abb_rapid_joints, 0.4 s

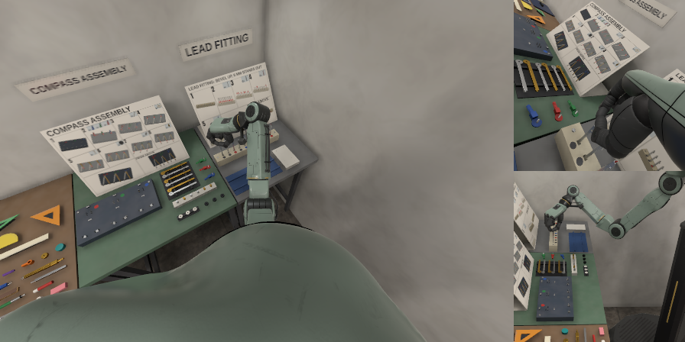R joints -15 31 91 48 -99 -52, 596 319 911, -2 24 -97, 7 97 23, 0, tips 22 50 127, 26 62 129, 8 54 76, -13 52 68. Torso joints 564. Base. Head 14 56. Camera 97 16 1532, 54 14 -83, 25 -97 0
MoveAbsJ [-15.3,31.3,91.5,48.1,-98.7,-51.7], vmax, fine, tool0;
g_MoveTo 0.0;
Set_thumb [22.0,50.0,127.1];
Set_index [25.7,61.6,129.5];
Set_middle [8.4,54.1,75.9];
Set_ring [-13.3,51.8,67.7];
Set_torso [563.6];
Set_base [0.0,0.0,0.0];
Set_head [14.3,56.2];

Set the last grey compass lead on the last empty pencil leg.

MoveAbsJ [-15.1,30.9,89.7,47.8,-97.8,-53.1], vmax, fine, tool0;
Set_thumb [26.2,70.7,113.3];
Set_index [30.1,41.7,114.7];
Set_middle [8.4,53.3,76.5];
Set_ring [-13.3,51.9,67.7];
